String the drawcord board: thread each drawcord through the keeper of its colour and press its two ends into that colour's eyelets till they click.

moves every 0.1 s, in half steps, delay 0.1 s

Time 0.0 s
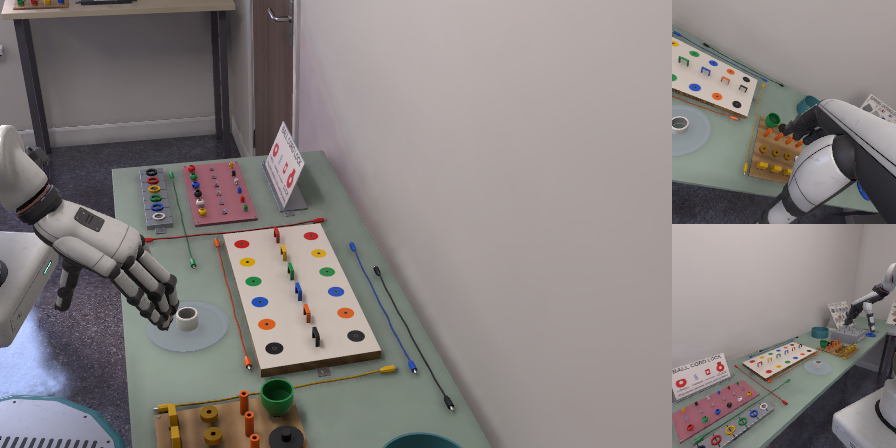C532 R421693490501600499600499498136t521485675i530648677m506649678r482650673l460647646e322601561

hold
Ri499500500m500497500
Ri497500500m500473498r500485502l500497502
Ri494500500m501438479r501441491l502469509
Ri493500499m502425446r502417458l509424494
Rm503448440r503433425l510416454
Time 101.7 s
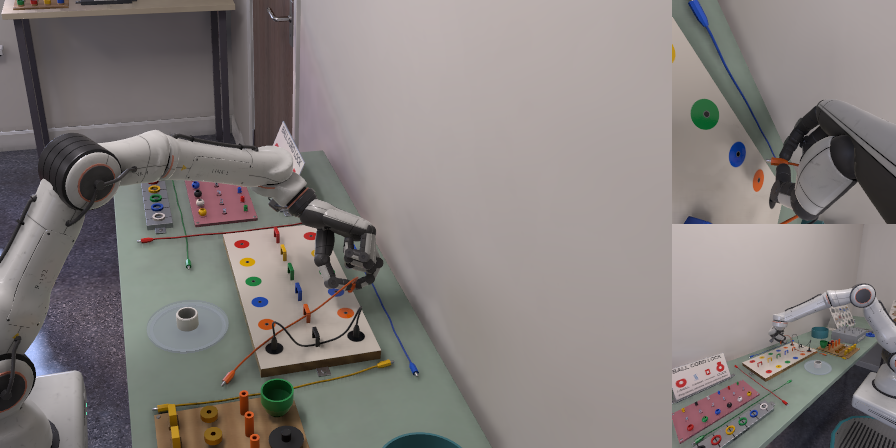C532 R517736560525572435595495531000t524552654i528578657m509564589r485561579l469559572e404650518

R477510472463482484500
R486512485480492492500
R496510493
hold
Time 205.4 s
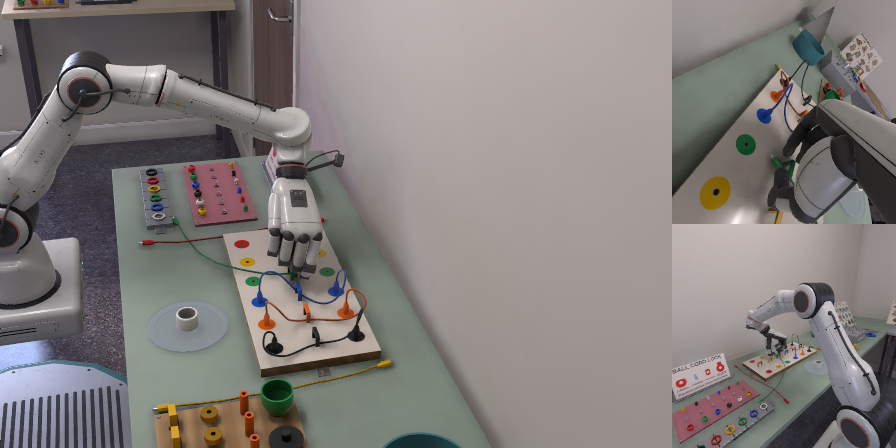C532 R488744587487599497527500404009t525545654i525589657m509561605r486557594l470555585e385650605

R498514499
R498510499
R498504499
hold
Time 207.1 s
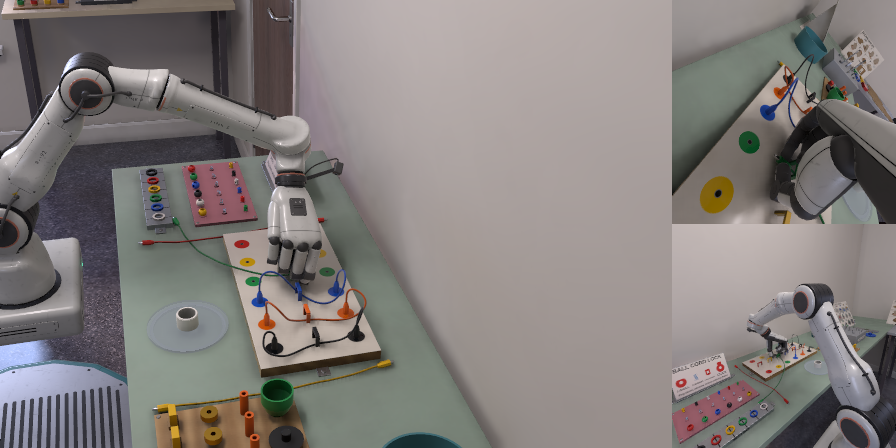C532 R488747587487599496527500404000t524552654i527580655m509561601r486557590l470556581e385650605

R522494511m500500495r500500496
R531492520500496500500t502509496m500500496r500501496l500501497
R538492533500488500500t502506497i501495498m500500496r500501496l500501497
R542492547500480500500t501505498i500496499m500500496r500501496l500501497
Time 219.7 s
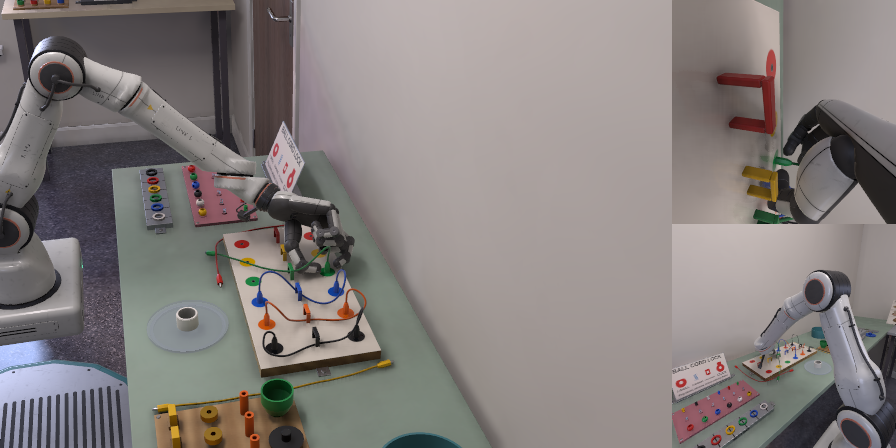C532 R506744589536558427592493539013t524542654i525591656m509563598r486557588l469557579e372643604

R494490505i500499500m500500503l501500502
R493482510m500500503r500500503l500500502
R490472518t500500501l500500502
R487462521500502500500l500500502
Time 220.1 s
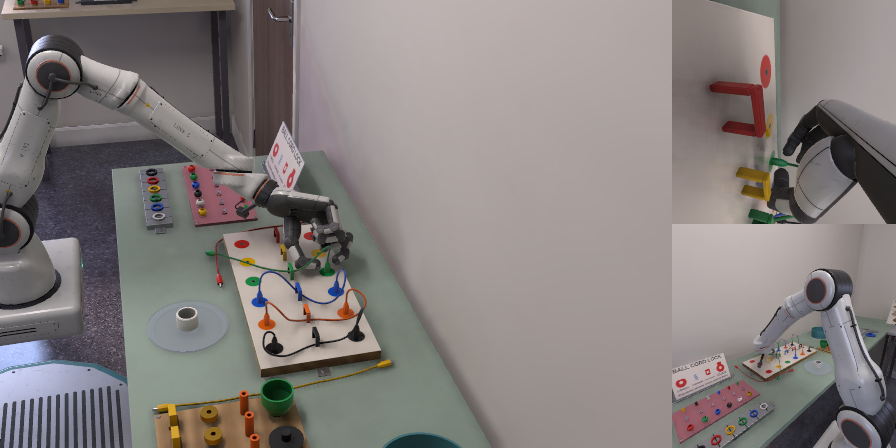C532 R505741591536558427592493539011t524543654i525590656m509562604r486557593l469557582e371642604

R477450514504510501500l501500502
R466446500510520503500
R461460490522526509500l501499501
R464480487534528513500
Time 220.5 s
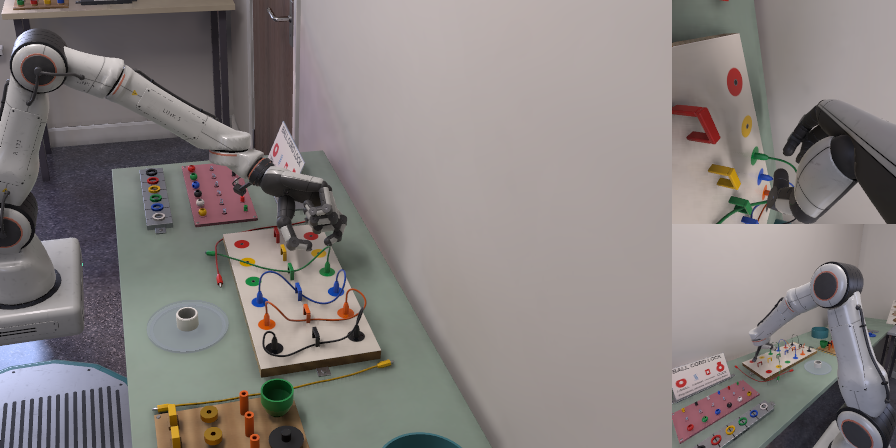C532 R497731592525565428596493527012t524543655i525590656m509562605r486557594l470556584e362639604

R467488485540526512500l500499501
R467490485541526511500
R472492489533522508500
R480494492525516506500
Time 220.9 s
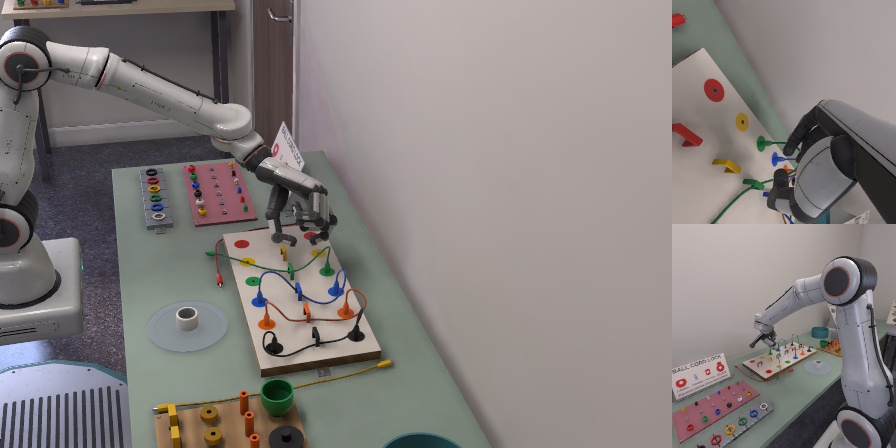C532 R490730591508584446600496508012t524543655i525590656m509562605r486557594l469555585e358637601

R490496497514510502500
hold
R498500499
hold
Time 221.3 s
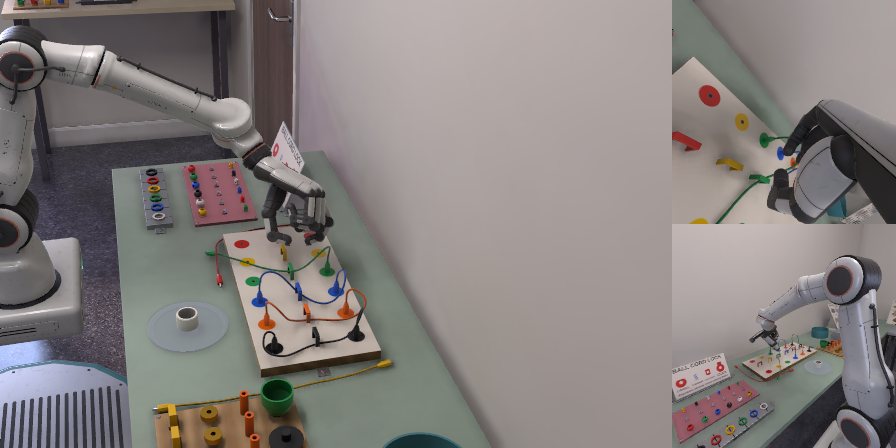C532 R489730591505587452600496503012t524543655i525590656m509562605r486557594l469555585e357637600

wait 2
B496500500
B485500500
B469499500
B456498500
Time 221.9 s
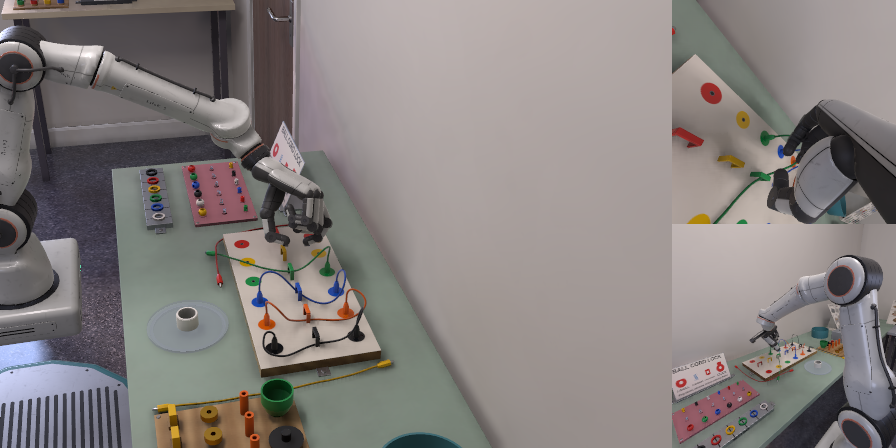C532 R485731590504587451600497503011t524543655i525590656m509562605r486557594l469555585e350637598

B448498500
B446499500
B450499500
B459499500
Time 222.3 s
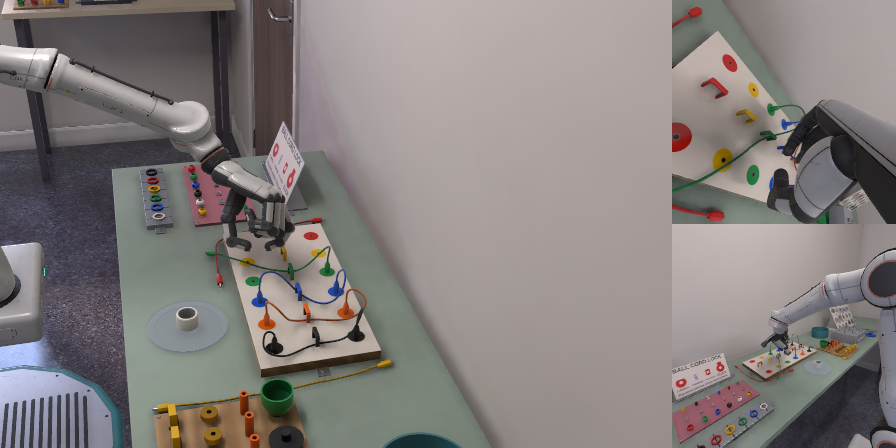C532 R462730582505587451600496503011t524543655i525590656m509562605r486557594l469555585e329637591

B472499500
B488500500
hold
hold
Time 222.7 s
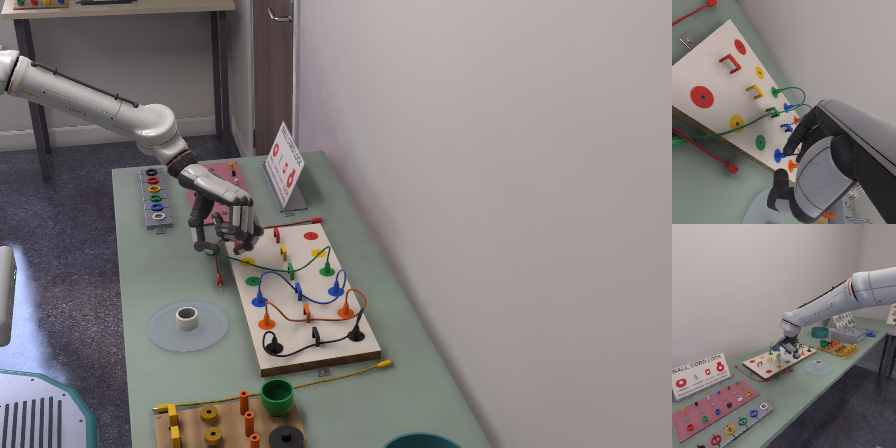C532 R453730579505587452600496503011t524543655i525590656m509562605r486557594l469555585e321637589

hold
hold
R489500501509508499500t500502500i500498500
R479502502519516500500t500502499i500498499l501500499
